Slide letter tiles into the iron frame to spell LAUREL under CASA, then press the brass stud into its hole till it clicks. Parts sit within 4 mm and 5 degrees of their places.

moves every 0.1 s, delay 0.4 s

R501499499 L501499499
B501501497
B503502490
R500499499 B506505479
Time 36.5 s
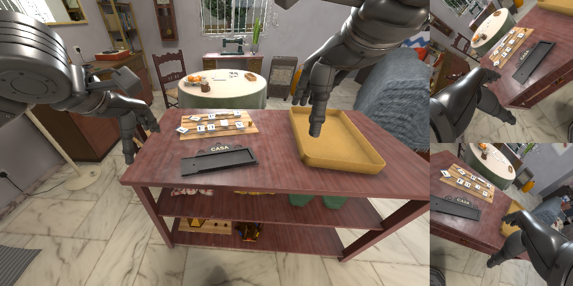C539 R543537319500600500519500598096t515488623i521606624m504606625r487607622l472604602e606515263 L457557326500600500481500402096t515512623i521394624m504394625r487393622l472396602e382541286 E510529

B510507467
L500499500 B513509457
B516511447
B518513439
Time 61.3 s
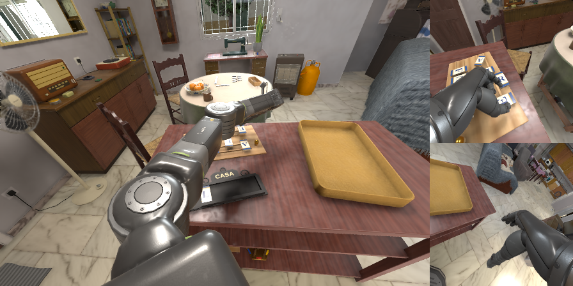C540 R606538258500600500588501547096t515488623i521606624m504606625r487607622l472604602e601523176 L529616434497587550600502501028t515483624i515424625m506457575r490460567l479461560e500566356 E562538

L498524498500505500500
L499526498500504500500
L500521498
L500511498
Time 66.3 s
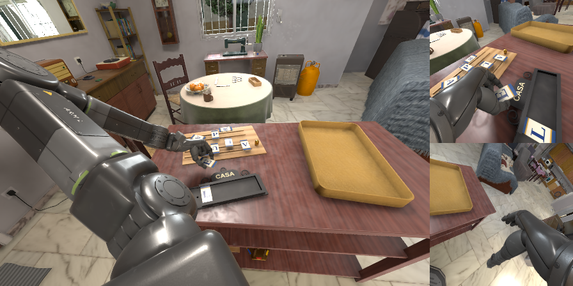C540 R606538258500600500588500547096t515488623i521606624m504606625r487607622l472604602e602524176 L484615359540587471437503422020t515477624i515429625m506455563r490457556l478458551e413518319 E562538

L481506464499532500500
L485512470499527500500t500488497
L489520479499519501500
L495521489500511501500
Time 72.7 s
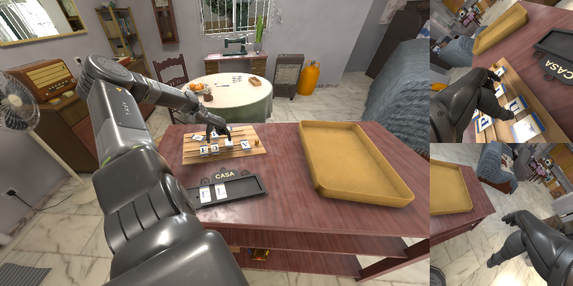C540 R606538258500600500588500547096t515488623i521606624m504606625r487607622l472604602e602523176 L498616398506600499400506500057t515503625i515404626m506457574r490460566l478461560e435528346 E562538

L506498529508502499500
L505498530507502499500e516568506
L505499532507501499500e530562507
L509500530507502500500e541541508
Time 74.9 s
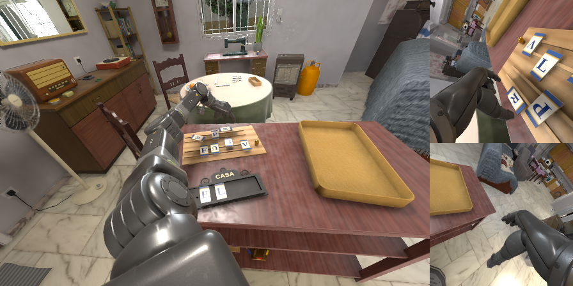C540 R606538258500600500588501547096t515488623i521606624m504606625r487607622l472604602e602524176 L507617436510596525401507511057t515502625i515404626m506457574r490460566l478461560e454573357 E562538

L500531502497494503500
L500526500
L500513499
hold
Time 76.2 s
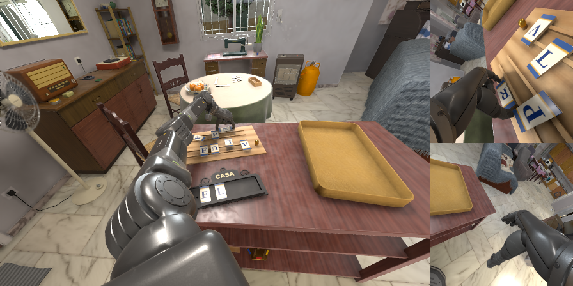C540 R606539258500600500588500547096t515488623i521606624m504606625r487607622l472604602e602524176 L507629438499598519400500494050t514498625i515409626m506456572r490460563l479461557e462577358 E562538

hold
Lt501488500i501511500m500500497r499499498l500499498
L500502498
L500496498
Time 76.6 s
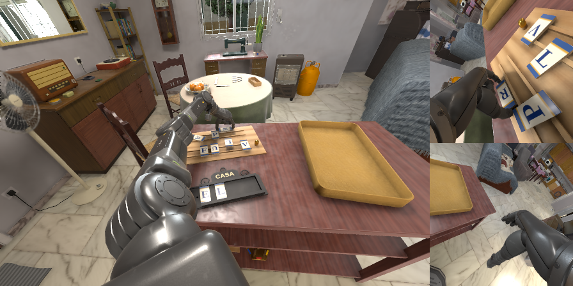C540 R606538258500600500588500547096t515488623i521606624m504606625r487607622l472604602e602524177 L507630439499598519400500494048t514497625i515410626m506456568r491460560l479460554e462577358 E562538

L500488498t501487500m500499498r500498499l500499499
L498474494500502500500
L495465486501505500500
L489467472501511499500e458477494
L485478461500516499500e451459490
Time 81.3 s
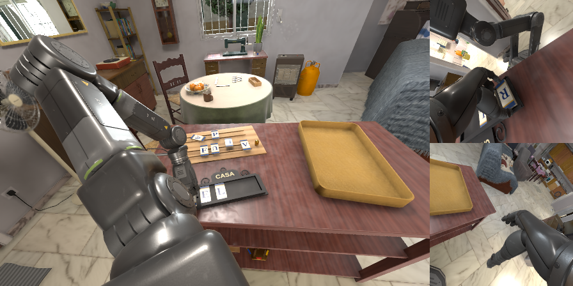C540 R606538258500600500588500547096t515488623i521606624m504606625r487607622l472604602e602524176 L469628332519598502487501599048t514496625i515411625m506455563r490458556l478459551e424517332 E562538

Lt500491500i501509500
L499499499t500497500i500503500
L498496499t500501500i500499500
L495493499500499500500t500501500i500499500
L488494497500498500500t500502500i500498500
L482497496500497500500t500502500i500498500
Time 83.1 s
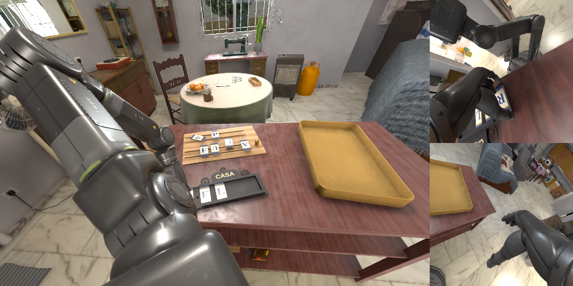C540 R606538258500600500588500547096t515488623i521606624m504606625r487607622l472604602e602524177 L460626331519598502482501598056t515501624i515405625m506456574r490460565l479461558e422514327 E562538

L499500499t500491500i500505500
L500501500t500502500
L501502500t500498499i501506499r500500499l500500499
L503502500t500499500i500503500r500499500l501500500
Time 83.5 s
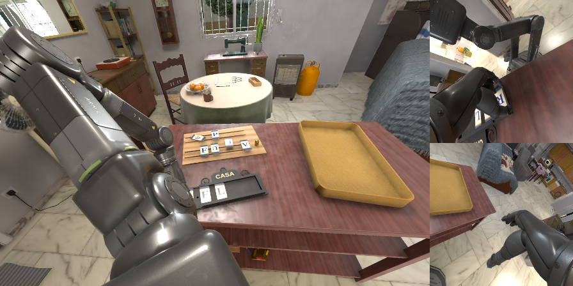C540 R606538258500600500588500547096t515488623i521606624m504606625r487607622l472604602e602524177 L459626330520598502482501598034t515487625i515420625m506456574r490460566l479461560e422514326 E562538

L505501500t500495500
L511500501t500497500i500502500
L517499502t500493499i501508499m500500498r500500498l500500498
L523499503t500499500i500499500m500500501r500501500l499500500
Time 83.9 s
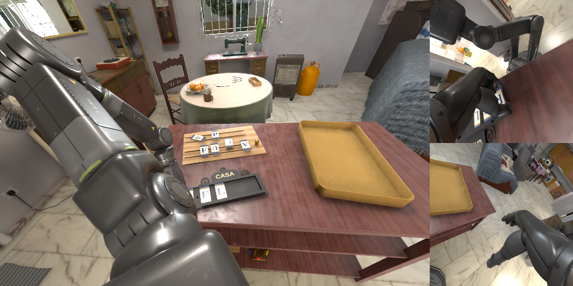C540 R606538258500600500588500547096t515488623i521606624m504606625r487607622l472604602e602524177 L459627331520598502482501598026t515483624i515427625m506456574r490460566l479461559e422514327 E562538

L526500504m500500501r500500501l500500501
L527500504
L525500504i500499500
L519499503
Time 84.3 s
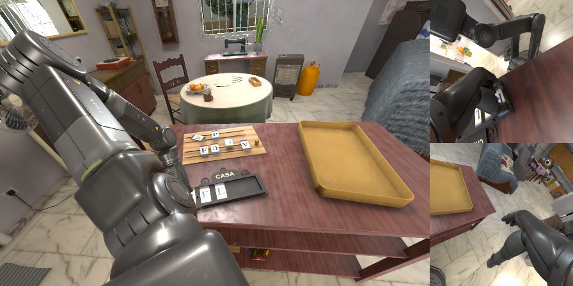C540 R606538258500600500588500547096t515488623i521606624m504606625r487607622l472604602e602524177 L463628331519598502482501598018t515477624i515432625m506456573r490459565l479461559e423515329 E562538

L513499502500500500500e501507505
L507499501
hold
hold
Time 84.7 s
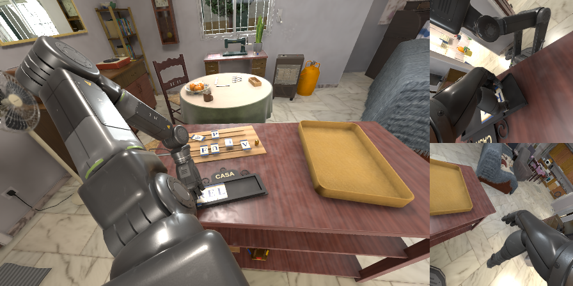C540 R606538258500600500588500547096t515488623i521606624m504606625r487607622l472604602e602524176 L473628333519598502482501598020t515477624i515428625m506456574r490460566l479461560e426518334 E562538

hold
L500493499t499504500i499497500
L500486500t499507500i499495500
L500477504500497500500i500495500
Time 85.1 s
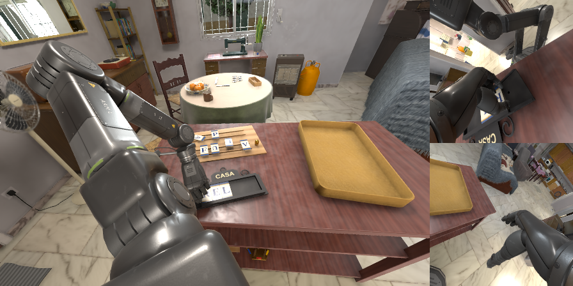C540 R606538258500600500588500547096t515488623i521606624m504606625r487607622l472604602e602524177 L476628334519598502482501598020t515477624i515429625m506456574r490459566l479461560e426520335 E562538

L501471510500492500500t500503500
L504475522500483499500
L509483534500475499500
L512493543501469499500
L513497546501467499500t500499500
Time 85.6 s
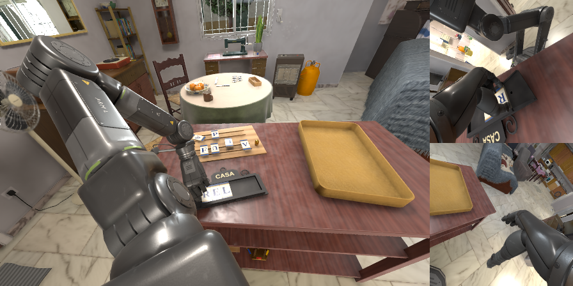C540 R606538258500600500588500547096t515488623i521606624m504606625r487607622l472604602e602524176 L476623334519598502481501598028t515483624i515424625m506456574r490459566l479461560e425517332 E562538

L514499547501466498500
L514499547501466498500
L514499547502466499500
L515499547502465499500e502507508
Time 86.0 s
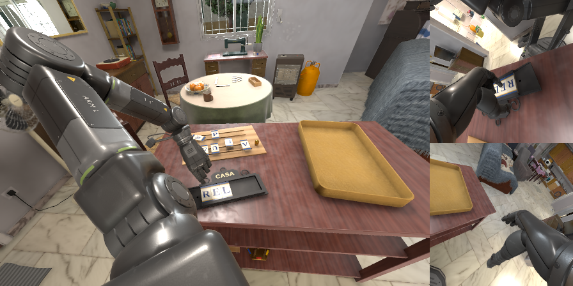C540 R606538258500600500588500547096t515488623i521606624m504606625r487607622l472604602e602524177 L479616347518598509451501587029t515484624i515423625m506456574r490459566l479461560e423514329 E562538

L515500548502465499500
L514500547503466499500
L514500544503469500500
L512499538502473500500
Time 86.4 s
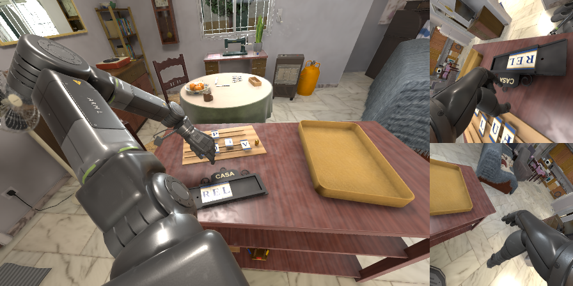C540 R606538258500600500588500547096t515488623i521606624m504606625r487607622l472604602e602524176 L485615367514598517416502555028t515483624i515423625m506456574r490459566l479461560e424517331 E562538

L509500526501481500500
L505501513501489500500
L502500505501495500500
hold
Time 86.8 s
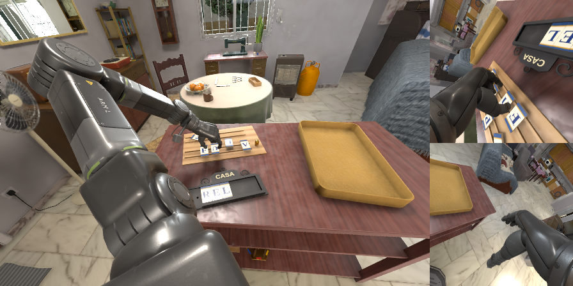C540 R607539258500600500588500547096t515488623i521606624m504606625r487607622l472604602e602524176 L490616387505597524401502510028t515483624i515423625m506456574r490459566l479461560e428519335 E562538

L501499499501500500500
hold
hold
L500499499
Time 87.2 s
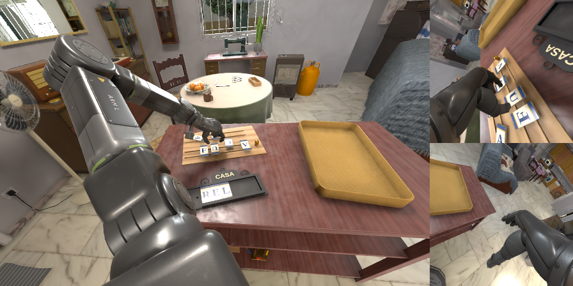C540 R607539258500600500588500547096t515488623i521606624m504606625r487607622l472604602e602524176 L492616395500597525400502490028t515483624i515423625m506456574r490459566l479461560e431518338 E562538

hold
hold
L499498498
hold
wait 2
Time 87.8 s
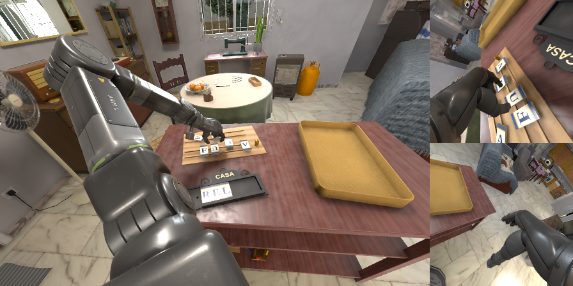C540 R607539258500600500588500547096t515488623i521606624m504606625r487607622l472604602e602524176 L492616395500597526400502490028t515483624i515423625m506456574r490459566l479461560e431518338 E562538

L501507500
L501517500
L500526500
L500528500
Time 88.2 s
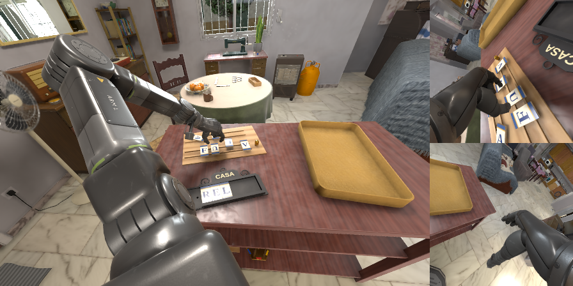C540 R607539258500600500588500547096t515488623i521606624m504606625r487607622l472604602e602524176 L492616394500597526400502490028t515483624i515423625m506456574r490459566l479461560e431518338 E562538

L500520499
L501510499
hold
L500500499
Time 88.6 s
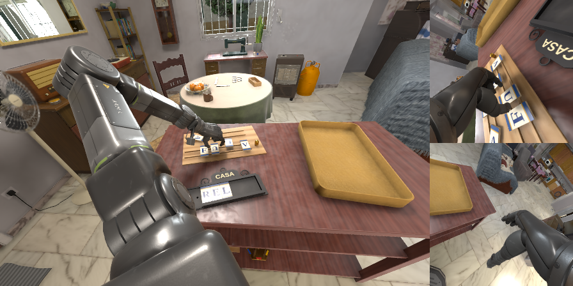C540 R606539258500600500588500547096t515488623i521606624m504606625r487607622l472604602e602524176 L492624395500597526400502490028t515483624i515423625m506456574r490459566l479461560e431523341 E562538

hold
hold
Lt500497500i500502500
Lt500495500i500505500
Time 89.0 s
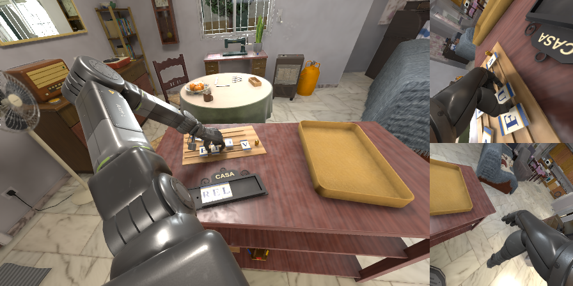C540 R607539258500600500588500547096t515488623i521606624m504606625r487607622l472604602e602524176 L492629395500597526400502490028t515483624i515423625m506456574r490459566l479461560e430528343 E562538

hold
Lt500496500i500504500
Lt500496500i500504500
Lt501500500i500501500
Lt500496499i500505499m500500499r500500499l500500499
Lt501491498i501509498m500500497r500500497l500500497
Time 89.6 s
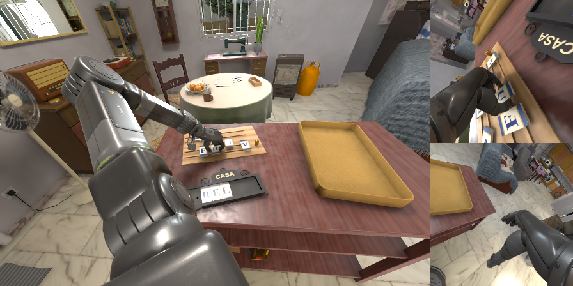C540 R607539258500600500588500547096t515488623i521606624m504606625r487607622l472604602e602524176 L492629395500597526400502490022t515479624i515427625m506456574r490459566l479461560e430528343 E562538

Lt500489498i501511498
Li501510498m500500497r500500497l501500497
Lt500489498i501511498m500500497r500500497
Lt501489498m500500497l501499498
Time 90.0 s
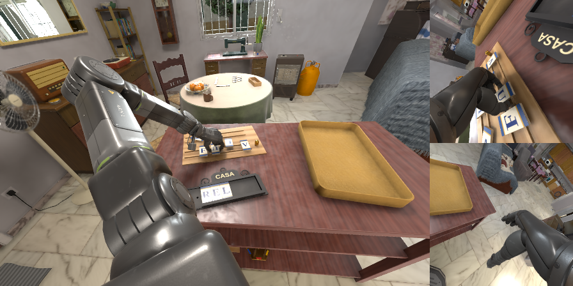C540 R607539258500600500588500547096t515488623i521606624m504606625r487607622l472604602e602524176 L492629395500597526400502490020t515478624i515428625m506456574r490459566l479461559e430528343 E562538

Lm500500497r500500497l500500498
hold
Lm500500497r499500497l500500498
L501493499
L500486499500501500500m500500497r500499498l500499498
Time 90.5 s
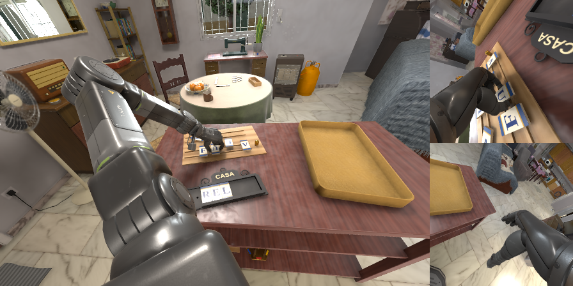C540 R607539258500600500588500547096t515488623i521606624m504606625r487607622l472604602e602524176 L492629395500597526400502490019t515477624i515429625m507456568r491460561l479460555e430528343 E562538

L499475497500503500500
L498469493500508500500
L495471487500516500500m500499499r499499499l500499499
L492480482500525500500
L490491479500530500500
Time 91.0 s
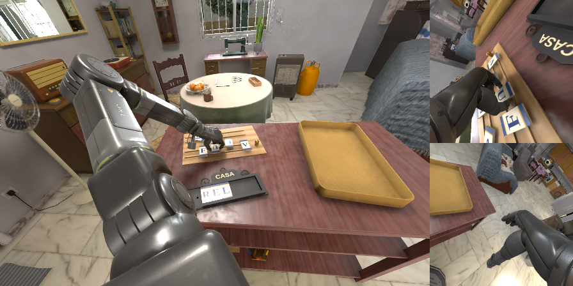C540 R607539258500600500588500547096t515488623i521606624m504606625r487607622l472604602e602524176 L492627395500597526400502491019t515477624i515429625m507456565r490460558l479460553e430526342 E562538

L489497477500533500500r500499499
L489500476500535500500e494511501
L489499475500535501500e496511503
L490499475499535501500
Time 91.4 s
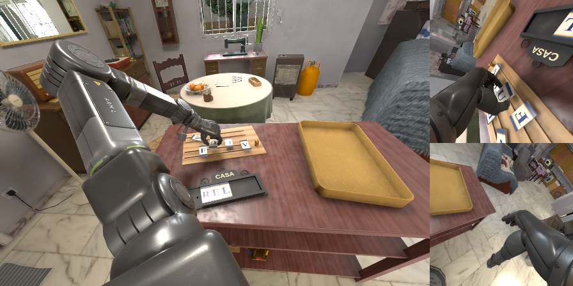C540 R607539258500600500588500547096t515488623i521606624m504606625r487607622l472604602e602524176 L490616390505597526401502512020t515477624i515429625m507455563r490458557l478459551e428520337 E562538

L490499476499535501500
L490500476500536500500
L490499477500535500500
L490499477500535500500
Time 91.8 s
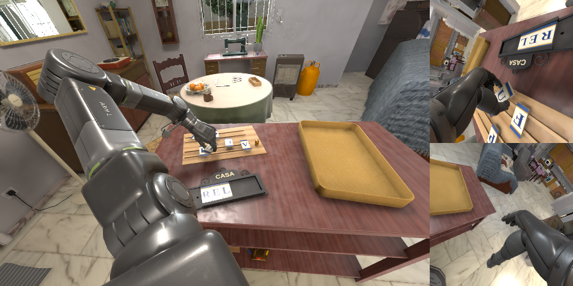C540 R606538258500600500588500547096t515488623i521606624m504606625r487607622l472604602e602524176 L486616381517596521418502557020t515477624i515429625m507455563r490458556l478459551e425523336 E562538

L491499476499534501500
L491499476499535501500
L491499476500535500500
L491499477500534500500
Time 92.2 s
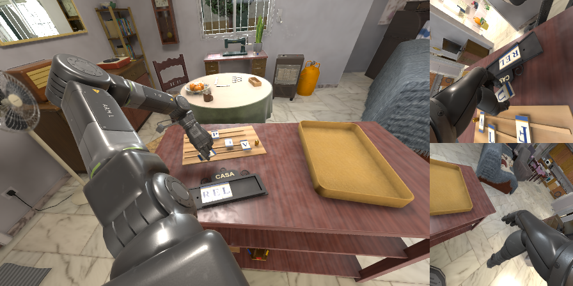C540 R607539258500600500588500547096t515488623i521606624m504606625r487607622l472604602e602524176 L482616371524596510455502590020t515477624i515429625m507455563r490458556l478459551e426526338 E562538

L492499476500534500500
L492499476500535501500
L492499476500534501500
L492499477500534500500
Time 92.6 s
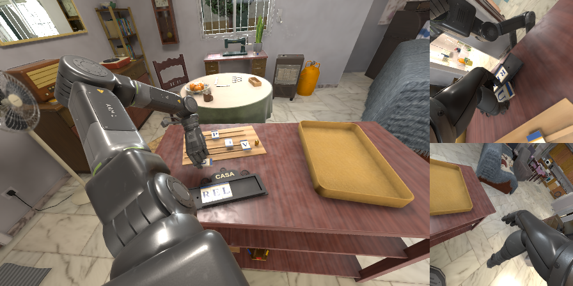C540 R607539258500600500588500547096t515488623i521606624m504606625r487607622l472604602e602524176 L478616361526596497504502600020t515477624i515429625m507455563r490458556l478459551e428526340 E562538

L492499476500534500500e500501500
L492499476500534500500
L492499476500534501500
L492501477500533501500
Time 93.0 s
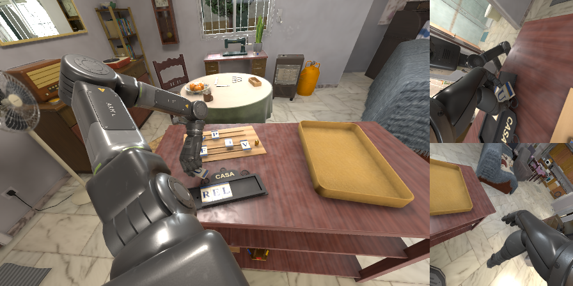C540 R607539258500600500588500547096t515488623i521606624m504606625r487607622l472604602e602524176 L474616351521597486551502586020t515477624i515429625m507455563r490458556l478459551e429526341 E562538

L493506478500531500500
L495514483499523500500
L497520488499515500500
L499519494500507500500
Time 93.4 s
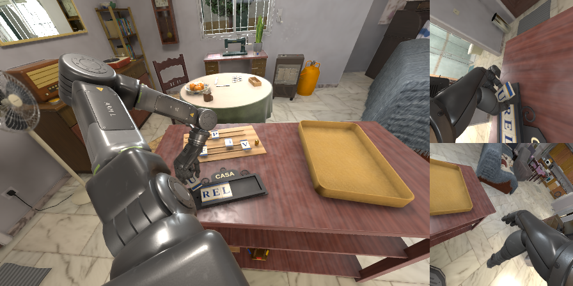C540 R606538258500600500588500547096t515488623i521606624m504606625r487607622l472604602e602524176 L470616341512597477585502552020t515477624i515429625m507455563r490458556l478459551e429525341 E562538

L500513498
L500506499
hold
hold
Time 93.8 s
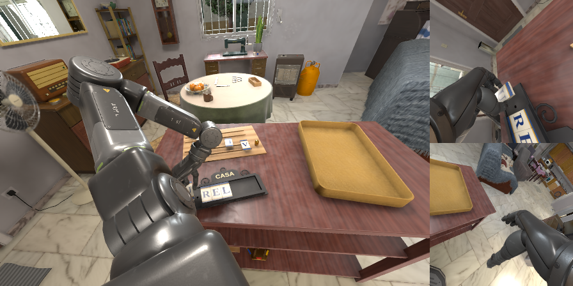C540 R606538258500600500588500547096t515488623i521606624m504606625r487607622l472604602e602524177 L467621334503596474598502520020t515477624i515429625m507455563r490458556l478459551e431528344 E562538

hold
L502504500499501502500
L503509500
L502509500499501502500
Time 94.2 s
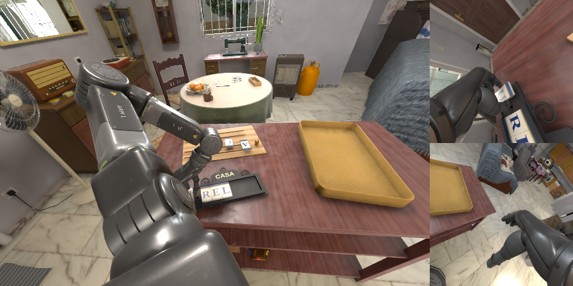C540 R606538258500600500588500547096t515488623i521606624m504606625r487607622l472604602e602524176 L467625334503597474598502518020t515477624i515429625m507455563r490458556l478459551e432531345 E562538

L500505500
hold
hold
hold
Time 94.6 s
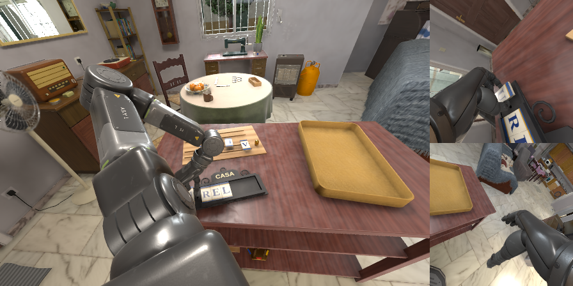C540 R606538258500600500588500547096t515488623i521606624m504606625r487607622l472604602e602524177 L467627334501596473599503517020t515477624i515429625m507455563r490458556l478459551e433534347 E562538

hold
L501500499t500492498i501508498
L501499498500501499500t500497500i500503500
L501496495500500498500t500501500i500499500
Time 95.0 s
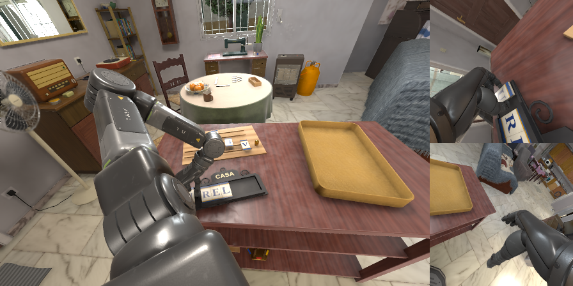C540 R606538258500600500588500547096t515488623i521606624m504606625r487607622l472604602e602524177 L467628334500596473599504517020t515477624i515429625m507455563r490458556l478459551e434535348 E562538

L502493493500500497500t500502500i500499500
L506494495t500502500i500498500
L511497499500499499500t500502500i500498500
L519499503t500504500i500497500
L526500505500499500500m500501505r500502503l501502502
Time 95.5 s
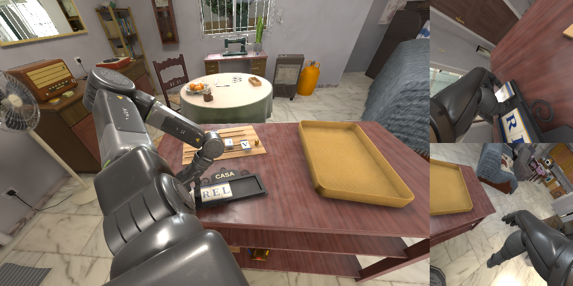C540 R606538258500600499588500547096t515488623i521606624m504606625r487607622l472604602e602524176 L467628333502596473599503516021t514478624i515428625m507455563r490458556l478459551e433534347 E562538

L529500505500499500500m500501506r500503503l501503503
L528500504m500501505r500502503
L522499503m500500503r500500502l500500502
L514500501r500500502l500500501
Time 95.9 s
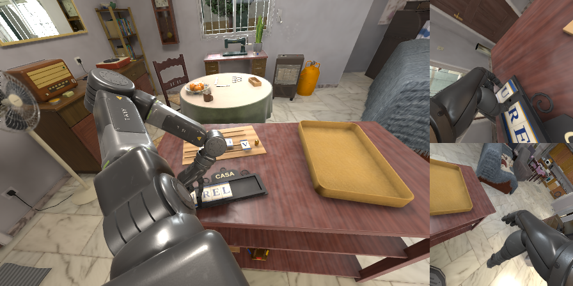C540 R606538258500600500588500547096t515488623i521606624m504606625r487607622l472604602e602524177 L472627333504596473599501517025t514480624i515425625m507455563r490458556l478459551e434536348 E562538

L506499500r500500502l500500501
Lm500500501l500500501
L501499500r500499501
Lm500500501r500500502l501500502
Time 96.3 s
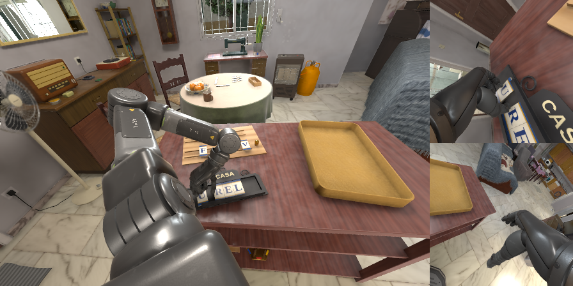C540 R606538258500600500588500547096t515488623i521606624m504606625r487607622l472604602e602524176 L482627335504596473598501518028t514483624i515424625m507456569r490460560l479461554e437549352 E562538

Lm500500501
L500499499r500500502
L500498499t500503500i500497500m500500501l500500501
L499492499t500508500i500492500m500500502r500500502l500500501
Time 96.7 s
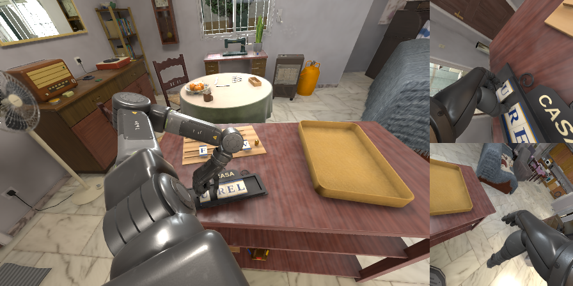C540 R606538258500600500588500547096t515488623i521606624m504606625r487607622l472604602e602524176 L484627335504596473598501518028t514483624i515424625m507456571r490460562l478461555e438551353 E562538

L498485500t500513500i500487500l500500501
L497476506501501500500t500516500i500484500m500500502l500500501
L495471514502503501500t501512500r500500501l500500501
L493477530503506501500
L492487543504509501500
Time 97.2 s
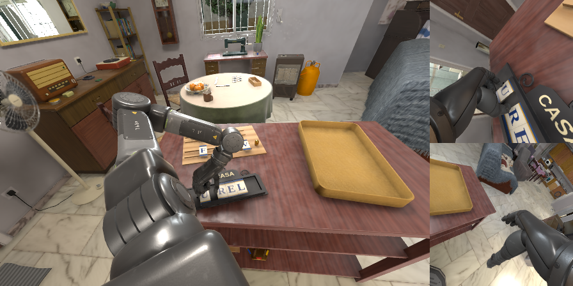C540 R606538258500600500588500547096t515488623i521606624m504606625r487607622l472604602e602524176 L484626335504596473598501518032t514486624i515420625m506456572r490460564l479461558e438551353 E562538

L491495552505511500500
L491498554506512500500
L490499556506512500500
L491499555506512500500
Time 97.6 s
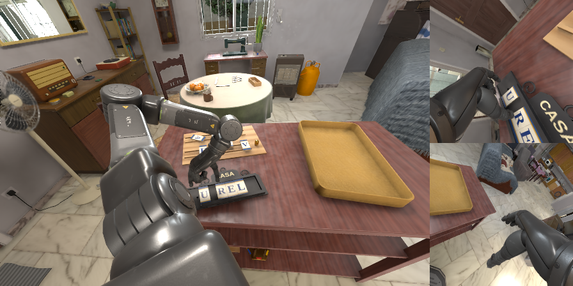C540 R606538258500600500588500547096t515488623i521606624m504606625r487607622l472604602e602524177 L482617342503597475599501514056t515502624i515405625m506456574r490460566l478461559e435544351 E562538

L491499555506512500500
L491499555506512500500
L490500556507512499500
L490500556507512499500
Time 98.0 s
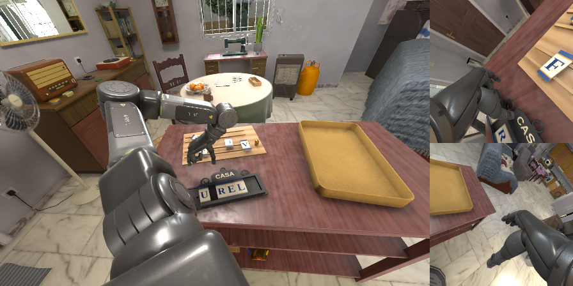C540 R606538258500600500588500547096t515488623i521606624m504606625r487607622l472604602e602524176 L478615364499598482600500498057t515502624i515405625m506456574r490460566l478461559e435543350 E562538

L490499555506511499500
L491499554506511499500
L491500552506511498500
L492500547506511498500
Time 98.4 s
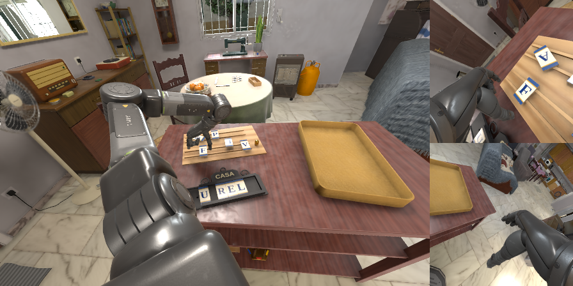C540 R606538258500600500588500547096t515488623i521606624m504606625r487607622l472604602e602524176 L474615387498599489598500482057t515502624i515405625m506456574r490460566l478461559e436544351 E562538

L494500533504508499500
L497501519503504500500
L499501507502502500500
hold
